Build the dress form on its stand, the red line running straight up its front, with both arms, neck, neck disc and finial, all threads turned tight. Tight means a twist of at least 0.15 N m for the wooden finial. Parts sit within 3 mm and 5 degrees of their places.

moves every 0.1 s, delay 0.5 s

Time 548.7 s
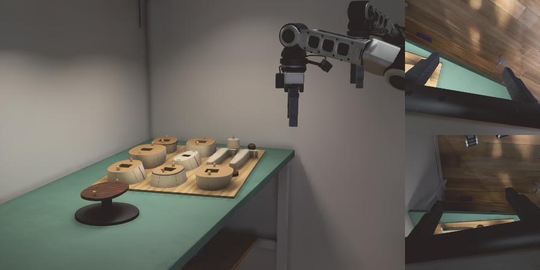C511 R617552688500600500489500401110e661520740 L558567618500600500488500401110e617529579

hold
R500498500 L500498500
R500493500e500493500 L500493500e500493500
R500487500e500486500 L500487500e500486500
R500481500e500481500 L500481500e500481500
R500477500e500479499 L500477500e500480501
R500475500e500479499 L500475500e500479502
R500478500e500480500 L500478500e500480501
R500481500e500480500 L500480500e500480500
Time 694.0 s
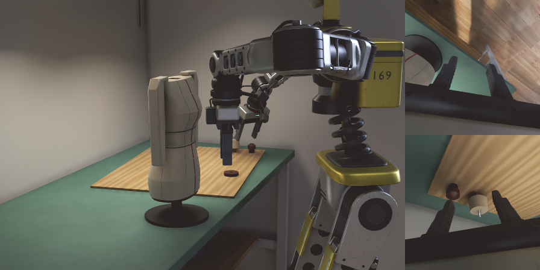C511 R540611776478591535416500446066e605514746 L514580569500600500504500400052e542514504

R487500516487500492500
R489503514488500493500
R493510509493500496500
R498517504498500498500
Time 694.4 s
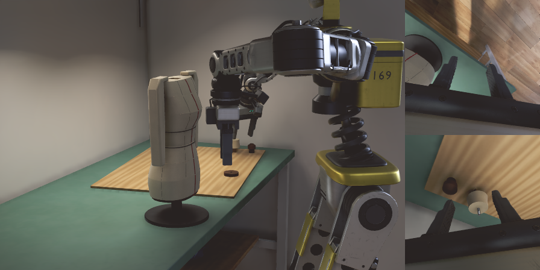C511 R536611782487597522415501447066e598515749 L514580569500600500504500400052e542514504

R500517502
R500513501
R500508500
R500504500
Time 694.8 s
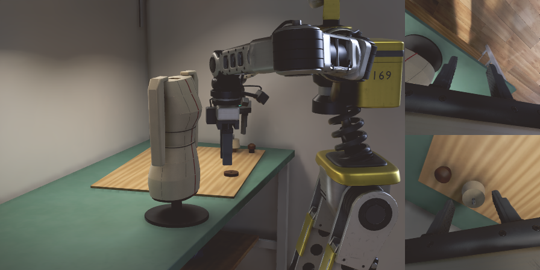C511 R531611789499600502415500447066e583520752 L514580569500600500504500400052e542514504

hold
hold
R501500500500500500460
R501500500500500500460
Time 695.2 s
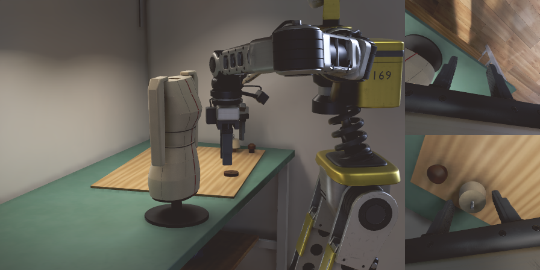C511 R530618790501600500415501447066e576523752 L514580569500600500504500400052e542514504

R500500500500500500460
R500500500500500500490
R500498500500500500490
R500492500500500500490
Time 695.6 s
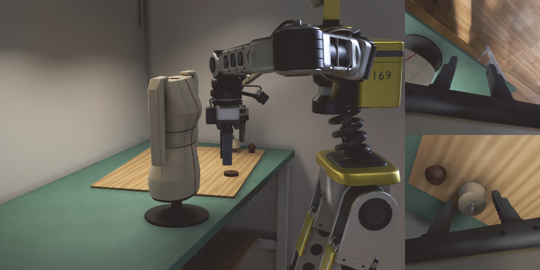C511 R530619790501600500415501447066e576523752 L514580569500600500504500400052e542514504

R500483500
R500469499
R499457498
R497455490e524495498
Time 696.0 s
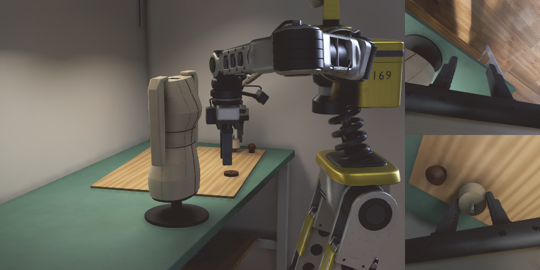C511 R530618790501600500415501447046e576523752 L514580569500600500504500400052e542514504

R495459480
R491466468499501500500
R489472458
R488475454500501500500
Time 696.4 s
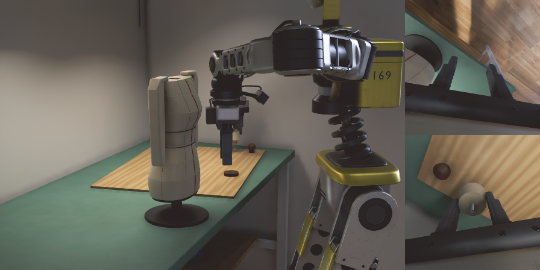C511 R530606789500600501415501447046e583520752 L514580569500600500504500400052e542514504

R488475454
R488475454499501500500
R488475454e497504501
R487475454499501500500
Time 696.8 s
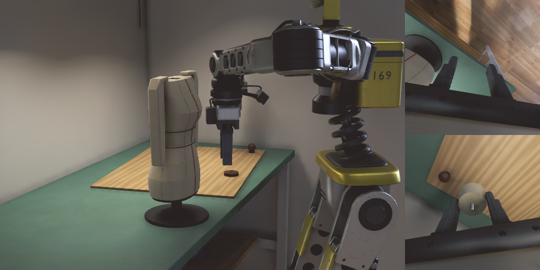C511 R526590776500600500415500447046e591518750 L514580569500600500504500400052e542514504

R487474454
R488475453499501500500
R488475454
R488475454500501500500
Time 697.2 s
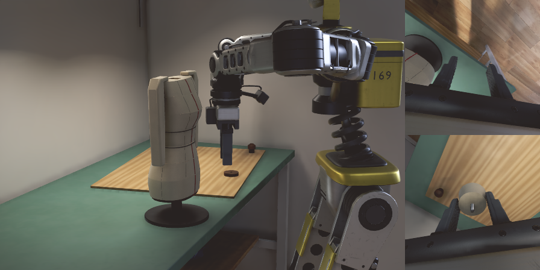C511 R521579756500600501414500449046e593517750 L514580569500600500504500400052e542514504

R488475454500501500500
R488475454499501500500
R487475454499501500500
R487475454
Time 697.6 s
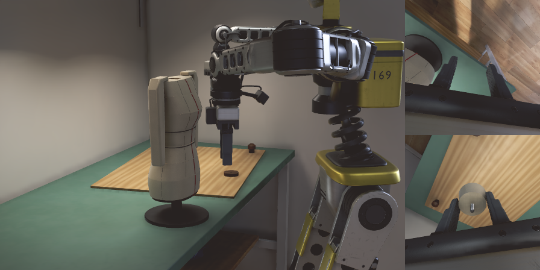C511 R516567735500600500413500450046e586519751 L514580569500600500504500400052e542514504

R488474454500501500500
R488474454500502500500e449496485
R488475454e450491481
R488475454e454484478
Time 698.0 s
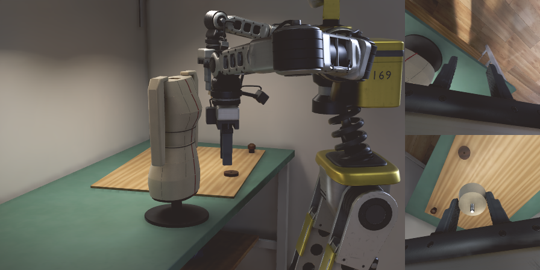C511 R510556715500600500413500451046e569521752 L514580569500600500504500400052e542514504

R488475454499501499500e460474475
R488474454e466467473
R488475454500501500500e472462471
R488475454500501501500e478458468
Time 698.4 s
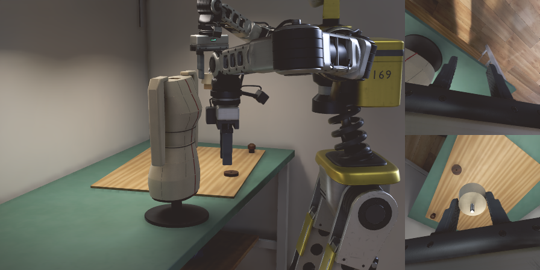C511 R505545695500600501412500453046e546519745 L514580569500600500504500400052e542514504

R487475454e483457465
R487479453499501500500e486460462
R487484452499502500500e485470459
R487490450e482481457
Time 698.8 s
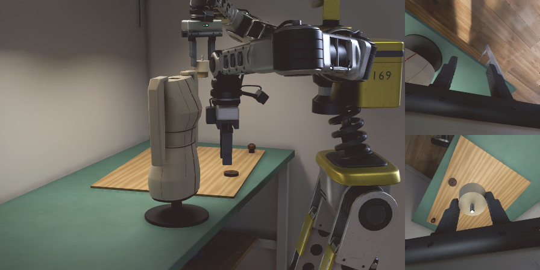C511 R499533674501600500411501454046e530505733 L514580569500600500504500400052e542514504

R487494449
R486496448500501501500
R486497448
R487498450
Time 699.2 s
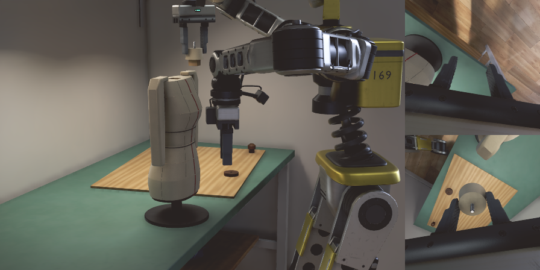C511 R494524653501600500410501456046e523488716 L514580569500600500504500400052e542514504

R488498454499501500500
R491498466
R494499479
R497499491
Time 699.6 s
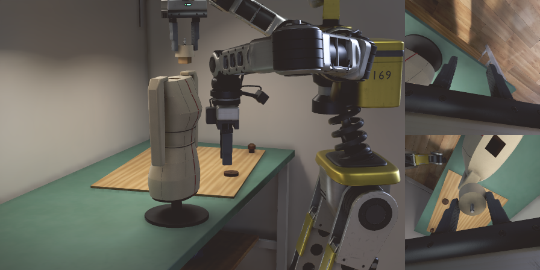C511 R488522633500600501410501457046e517485700 L514580569500600500504500400052e542514504

hold
hold
hold
hold
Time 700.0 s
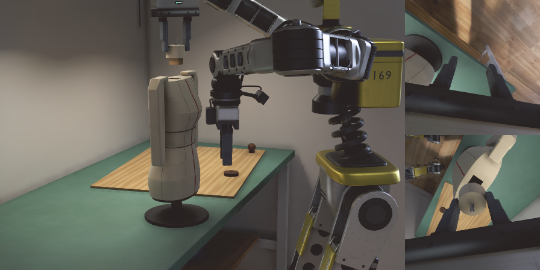C511 R484521615501600500409501458046e513484678 L514580569500600500504500400052e542514504

hold
R500507501
R499513501
R499516501
R500515500
R500510500
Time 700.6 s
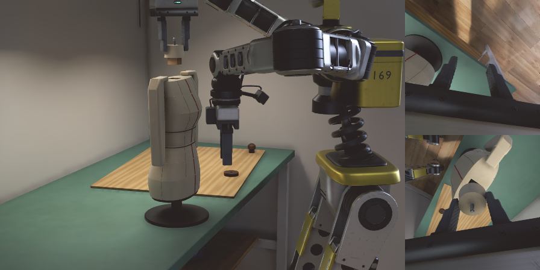C511 R483521614500600500409500458046e513484678 L514580569500600500504500400052e542514504

R500506500
R500504500e501498501
R500504500
hold
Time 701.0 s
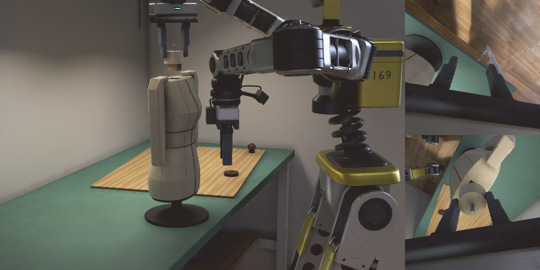C511 R483527615500600500409500458046e511487679 L514580569500600500504500400052e542514504

R500501499
R500501499
R501501500
R501501501
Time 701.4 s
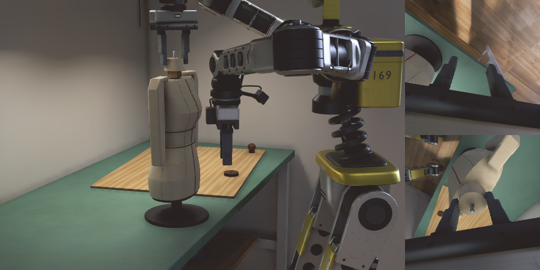C511 R483529615500600500409500458046e511487680 L514580569500600500504500400052e542514504

R500501501
hold
R499501500
R499503500
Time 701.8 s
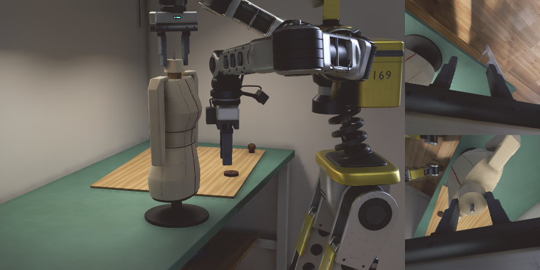C511 R483530614500600500409500458046e511487680 L514580569500600500504500400052e542514504

R500505500
R500505500
R500505500
R501505500
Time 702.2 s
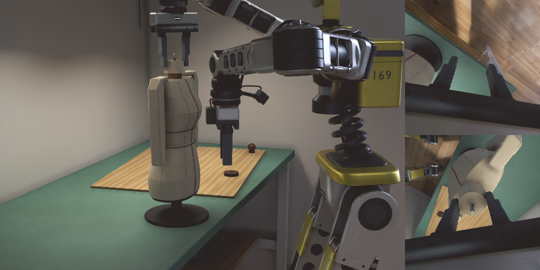C511 R483531615500600500409500458046e511487680 L514580569500600500504500400052e542514504

R500505500
R500504500
R500502500
hold
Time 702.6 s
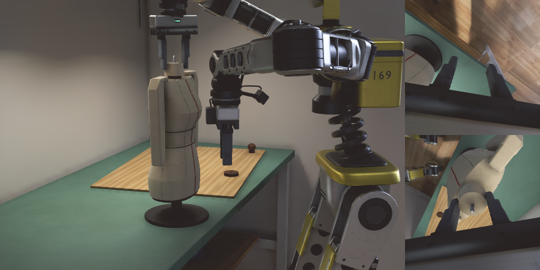C511 R483532614500600500409500458046e511488680 L514580569500600500504500400052e542514504

hold
R500502500500500500520
R500501500
hold
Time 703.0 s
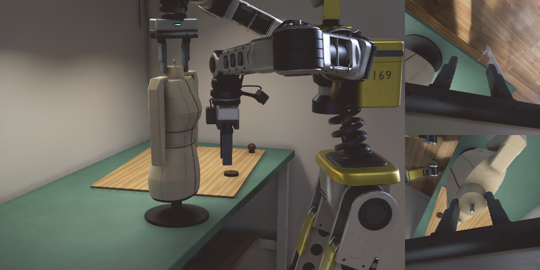C511 R483534614500600500409500458046e510489681 L514580569500600500504500400052e542514504

hold
hold
R500499500
R500496500
R500491500
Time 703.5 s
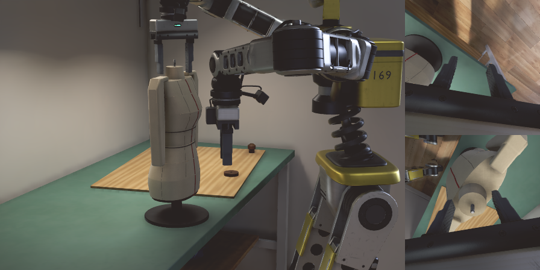C511 R483535615500600500409500458066e510489681 L514580569500600500504500400052e542514504

R501485501
R502478504
R505477513500499500503
R510483526
R515491538500498500500
R519498547500497500500
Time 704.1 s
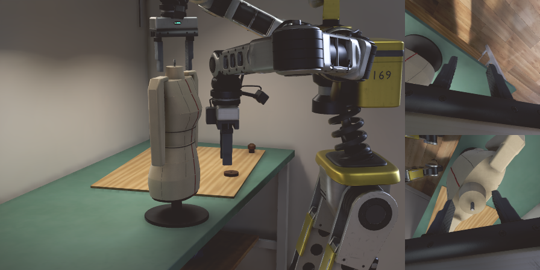C511 R483533615500600500409500458066e511488680 L514580569500600500504500400052e542514504

R520506550500497500500e514504551
R520512549501497500500e517507550
R519517548501497499500
R518521547500497499500
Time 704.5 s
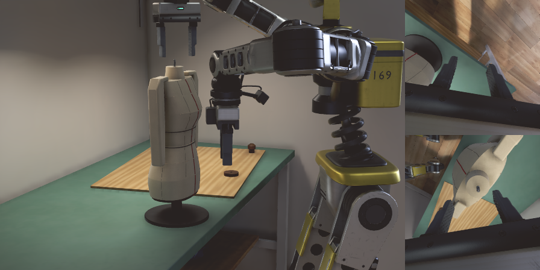C511 R486523623500600500410500457069e514485691 L514580569500600500504500400052e542514504

R517527543500497500500
R516534538501497500500
R514540534501497499500
R512543531500497499500e522524530
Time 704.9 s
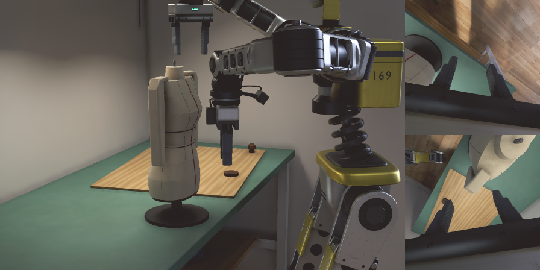C511 R495527644499600500412499452069e521488713 L514580569500600500504500400052e542514504

R512544531500497500500
R512543531500497500500
R512544530501497500500
R512544530501497500500
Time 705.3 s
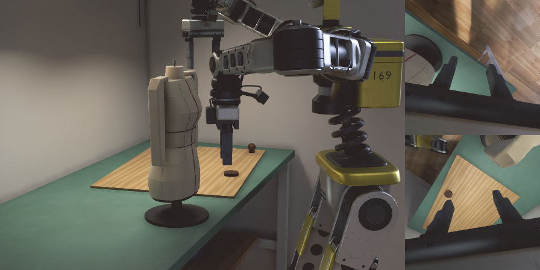C511 R502538661499600500414499449069e527496727 L514580569500600500504500400052e542514504

R512544530500497500500
R512544530500497500500
R513544530500497500500
R514543530500497500500
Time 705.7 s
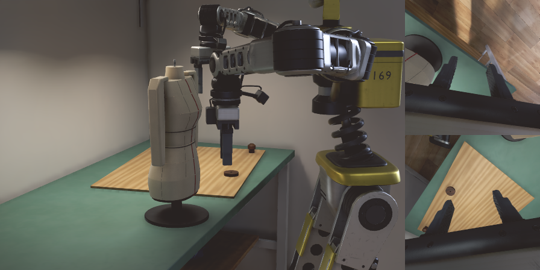C511 R508559676500600500417500444069e541511742 L514580569500600500504500400052e542514504

R516543530500498500500
R517543529500498500500
R516543525501497500500
R513543520
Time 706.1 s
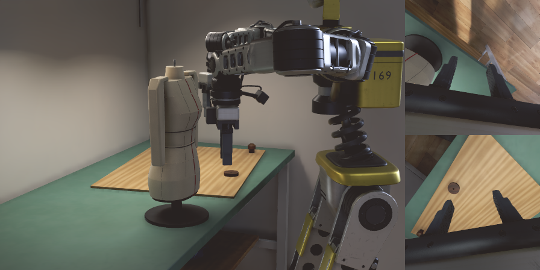C511 R513579689500600500420500441069e557521749 L514580569500600500504500400052e542514504

R509538514500499500500
R505527507
R501515502
R500506500
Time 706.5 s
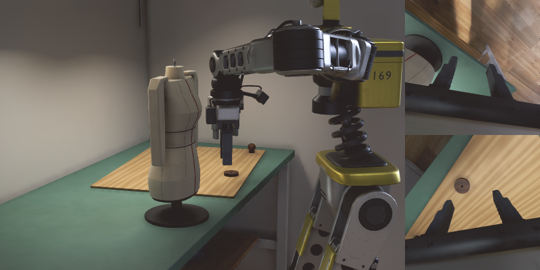C511 R521599702500600500422500437069e570524752 L514580569500600500504500400052e542514504

hold
hold
hold
R499506500
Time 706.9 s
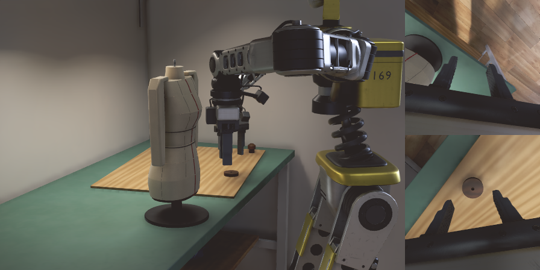C511 R524613707500600500423500436069e570525752 L514580569500600500504500400052e542514504

R499514500
R500521500
R499524500
R500520500
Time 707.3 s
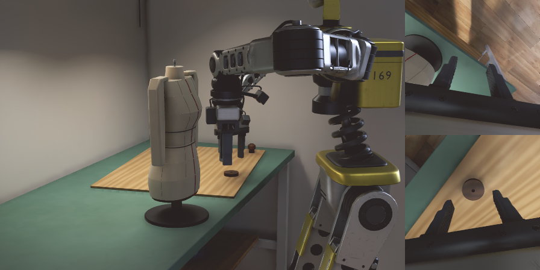C511 R524614707500600500423500436069e570525752 L514580569500600500504500400052e542514504

R500514500
R500508500
hold
R500501500
